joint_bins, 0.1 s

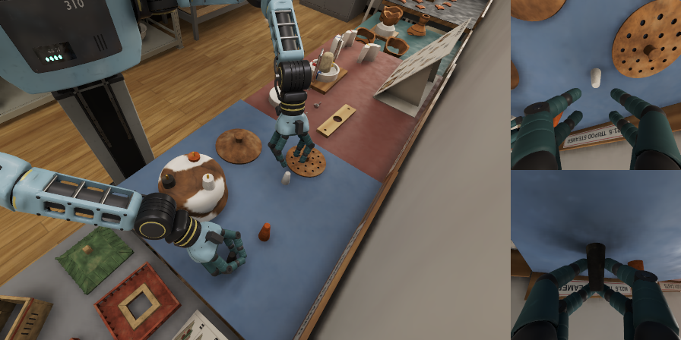R joints 76 5 -106 53 -109 23 113, 663 67 841, 55 47 -69, -64 76 0, 17, tips 19 -16 130, 19 17 131, -19 6 127, -19 -6 127. L joints 108 68 -124 99 -90 50 100, 544 340 905, 35 -13 -93, 34 94 0, 39, tips 19 28 131, 19 -27 131, -19 -27 131, -19 27 131. Torso joints 693. Camera 795 -44 1436, -42 42 -81, 62 78 8

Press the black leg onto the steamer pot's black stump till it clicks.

128 128 128 128 128 128 128 2 128 130 126 128 126 123 128 126 125 128 130 125 128 128 128 128 128 128 128 90 128 128 128 128 128 128 128 128 128 128 128 128 128
